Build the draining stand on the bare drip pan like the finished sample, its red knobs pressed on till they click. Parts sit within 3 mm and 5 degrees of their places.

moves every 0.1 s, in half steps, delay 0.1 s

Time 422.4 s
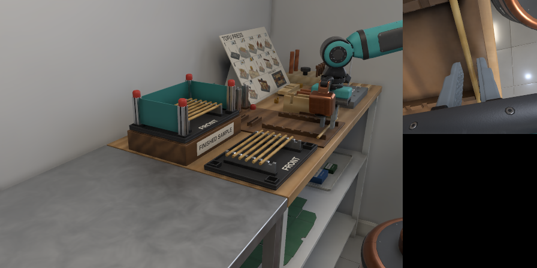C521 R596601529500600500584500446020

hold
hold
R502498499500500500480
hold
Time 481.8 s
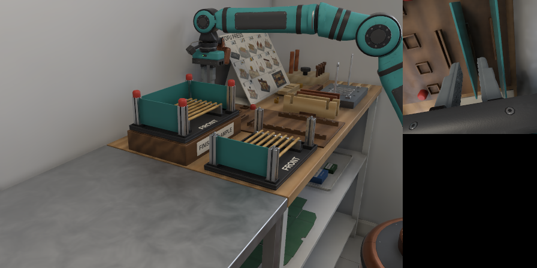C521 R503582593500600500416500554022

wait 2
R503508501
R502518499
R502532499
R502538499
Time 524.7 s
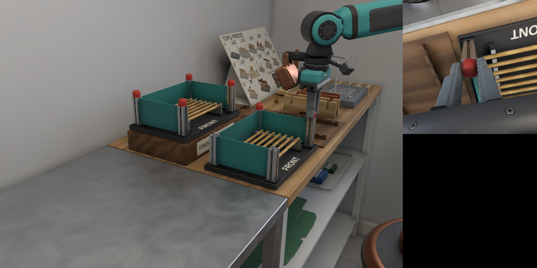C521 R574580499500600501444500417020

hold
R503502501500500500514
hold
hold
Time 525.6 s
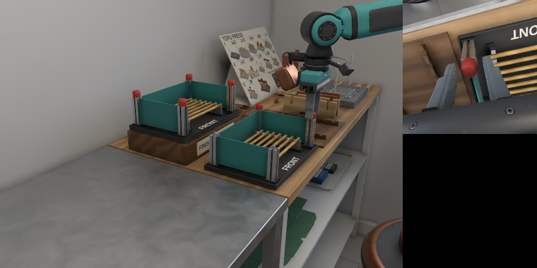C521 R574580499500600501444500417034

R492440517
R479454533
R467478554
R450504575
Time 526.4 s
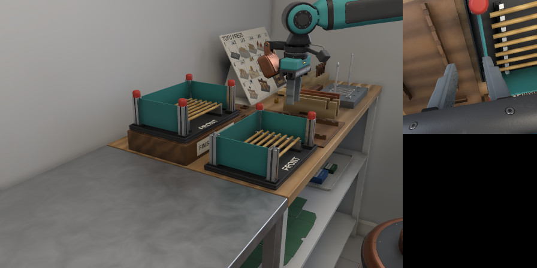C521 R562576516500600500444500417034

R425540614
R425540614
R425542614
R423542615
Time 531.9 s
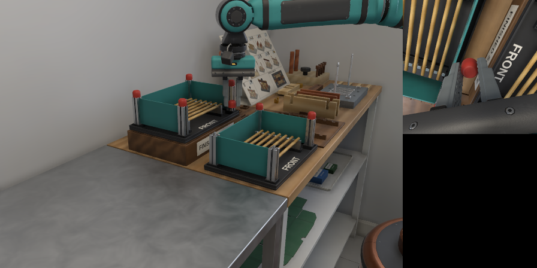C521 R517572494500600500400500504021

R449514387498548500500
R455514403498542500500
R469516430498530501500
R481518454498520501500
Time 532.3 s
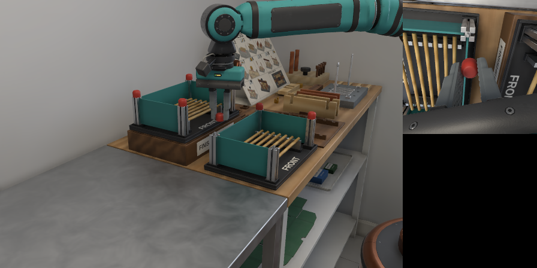C521 R509575476500600501405500531021

R491514476
hold
hold
hold
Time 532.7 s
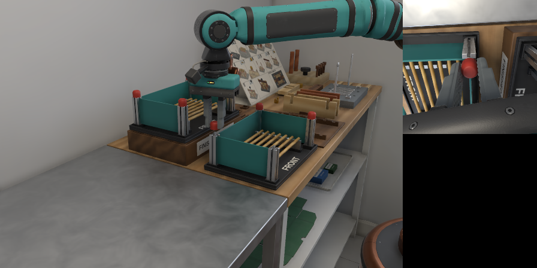C521 R506577470500600500408500539021

hold
R504504500
R504512500
R504520500
R504524498
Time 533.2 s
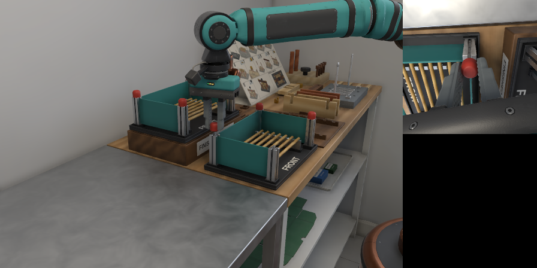C521 R506578470500600500408500539021

R502524499
R502524499
hold
hold
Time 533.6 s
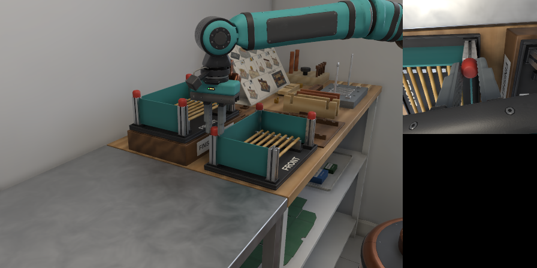C521 R506581469499600500408500539021

hold
R502524499
R502528499
hold
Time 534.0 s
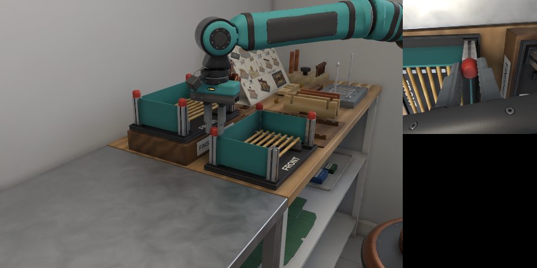C521 R506581470499600500408499539021

hold
hold
hold
R502506499
R502494499
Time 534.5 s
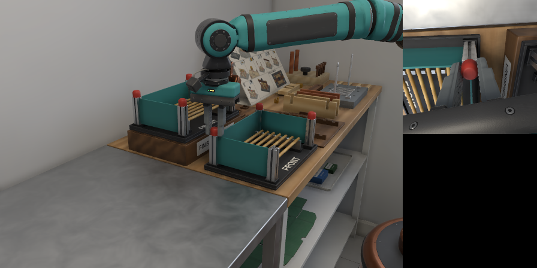C521 R506582470499600500408499539021

R502490499502500499500
hold
hold
hold
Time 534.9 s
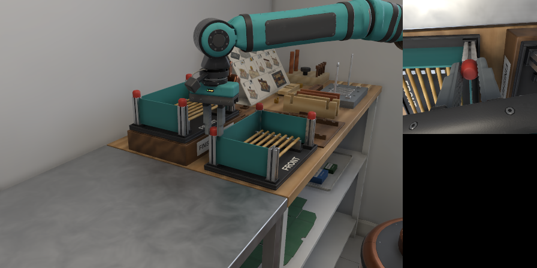C521 R506582469500600500408500539021

R504494500
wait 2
R503500501
R503504501
hold
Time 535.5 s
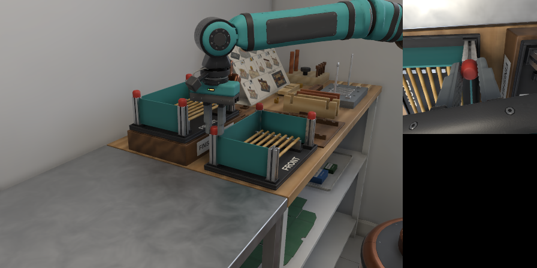C521 R506581469500600500408500539021

R503500501500500500513
hold
R502498499
hold
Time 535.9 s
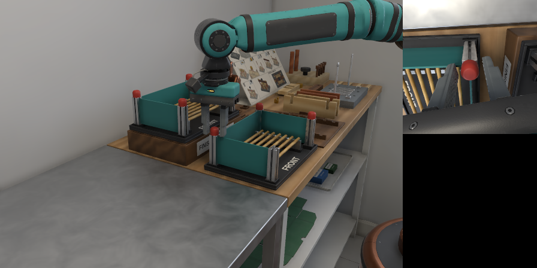C521 R506582470500600500408500539034

R504494498
R504482500
R503462501
R503436507498502501500
R502416521498506501500
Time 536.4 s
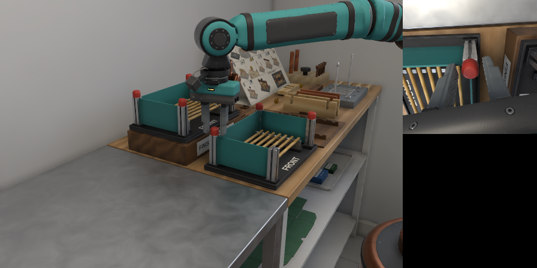C521 R506580470500600500408500539034

R504414546494514502500
R503424573491520504500
R503446602488528508500
R503464623487534509497
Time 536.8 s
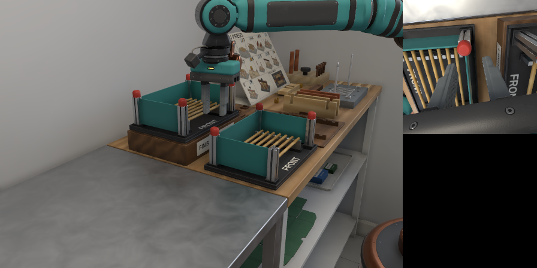C521 R506568475499600498410500544034

R503476637487538509500
R503482641487540510500
R504482642488540511500
R503482643487540512500
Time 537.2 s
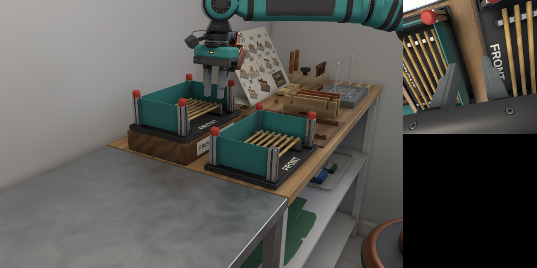C521 R506564495493599491420500560031

R502482645488540513500
R501484644488540514500
R501482644490540513500
R501482646491540513500
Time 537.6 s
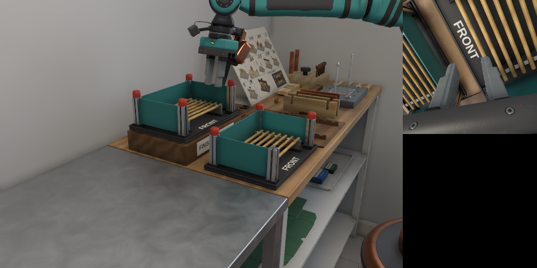C521 R506562517485598486435500576031

R501484647491540516500
R502488646491540516500
R500502638495538516500
R500524627497536514500
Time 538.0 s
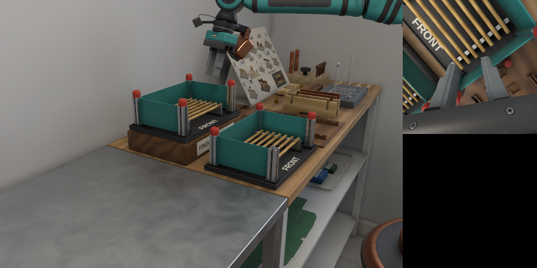C521 R505560540474596485453501588031

R501556602497528512500
R504586575498522510500
R502614546
R503628522
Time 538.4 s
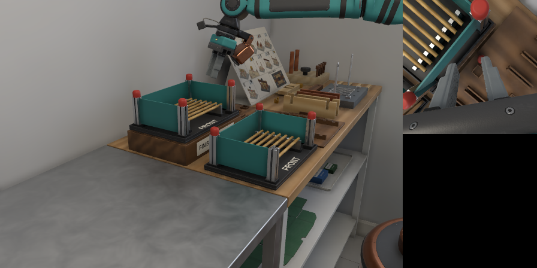C521 R505567557466593488468500595031

R503630509
R503622503
R504596501
R504568499
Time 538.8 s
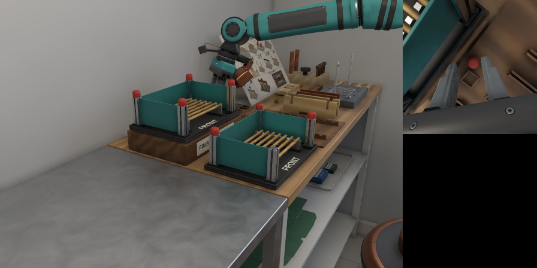C521 R505587560464593489471500596031

R504538499
hold
hold
hold
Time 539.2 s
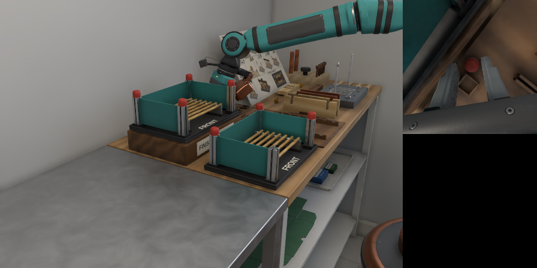C521 R505596560464593489471500596031

hold
R502512501
R502526501
R502538501498500499500
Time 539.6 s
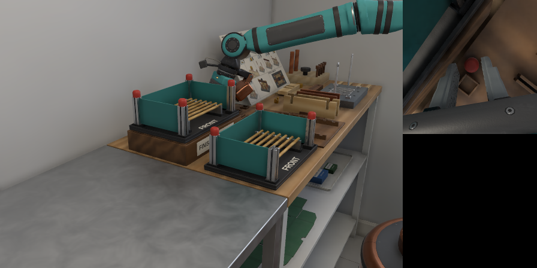C521 R505597560464593489471500596031

R502540501
R502528501
hold
hold
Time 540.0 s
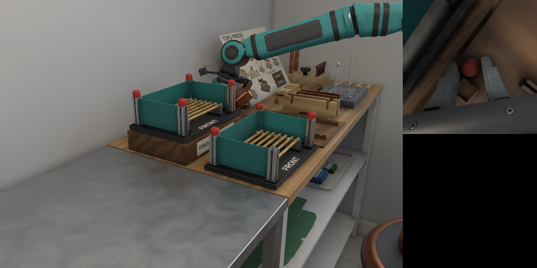C521 R505603560464593489471500596031

hold
R502496501500500500469
hold
hold
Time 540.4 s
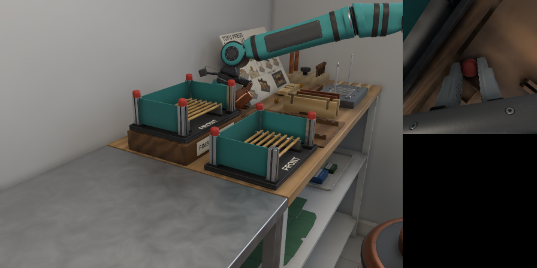C521 R505603560464593489471501596021

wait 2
R502482499
R502462499
R502428499
R504398501
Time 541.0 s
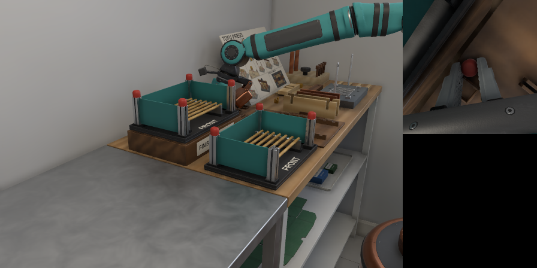C521 R505602560464593489471501596021

R502374501
R504360501
R502352499
R502348499
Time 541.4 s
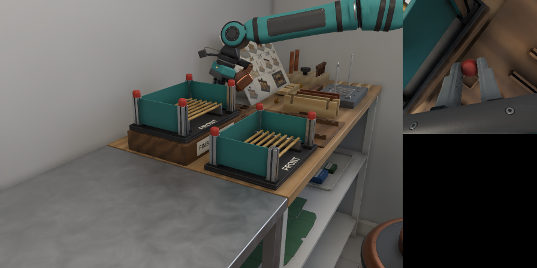C521 R505585560465593489471500596021

R504350495
R506356487499498502500
R512374468499494502500
R518400447500488500500
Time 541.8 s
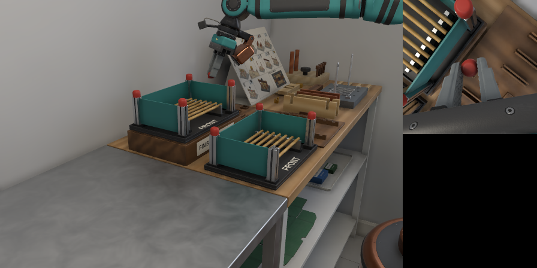C521 R505562560465593489471501596021

R528436417500482500500
R535472394500478500500
R539500374500474500500
R543518364500472500500
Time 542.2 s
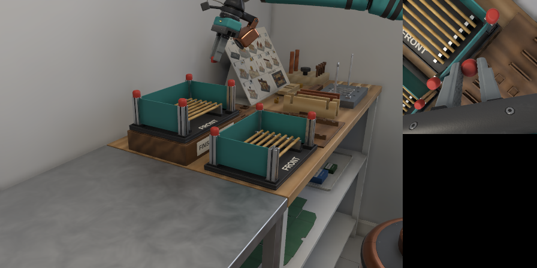C521 R508550549465593486463500593021

R543528360500472500500
R545532360500472500500
R547532360499472502500
R546532360499472502500
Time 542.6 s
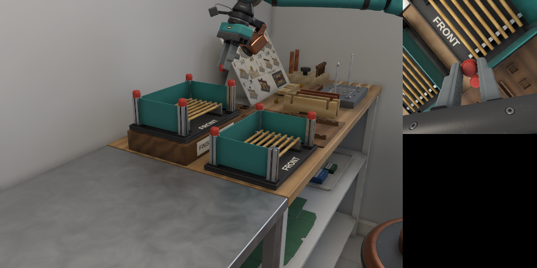C521 R514554528468593482450500587021

R545534360498472499500
R544534361498470499500
R545534362498470499500
R545534360500470500500
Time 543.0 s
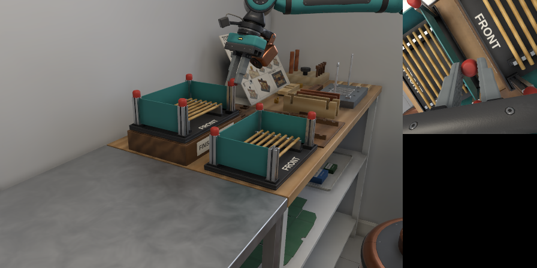C521 R521559506471593477438500578021

R547532360500472500500
R546530360500472500500
R545532360500472500500
R545534360499470501500
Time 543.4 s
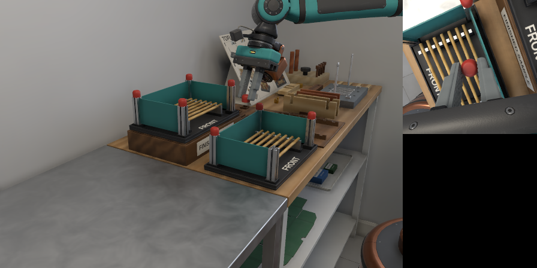C521 R527565484475593473426499568021

R545534362497470500500
R545532363497472500500
R542530374499474498500
R537526389500478500500
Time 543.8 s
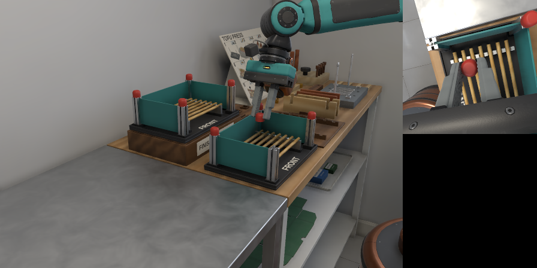C521 R534571463479593469417500555021

R528524419500484500500
R518524451498488501500
R510518476
hold
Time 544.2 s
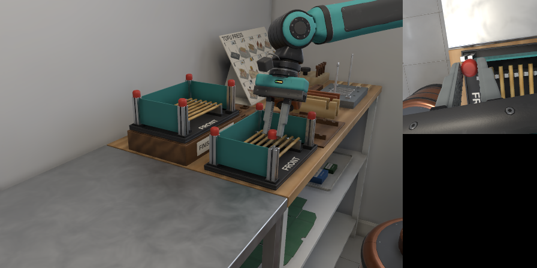C521 R538575448482593467412500547021

R505500497500500500500
R504498498
hold
hold
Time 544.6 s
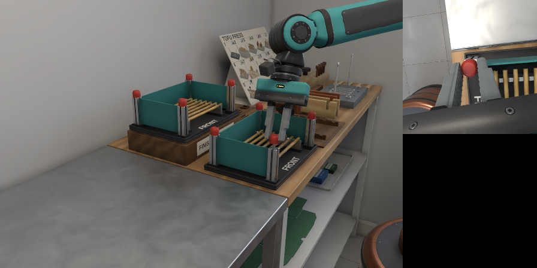C521 R539577447483593467411500546021

hold
R503496501
R503500501
R504506503
R504516503
R503522501
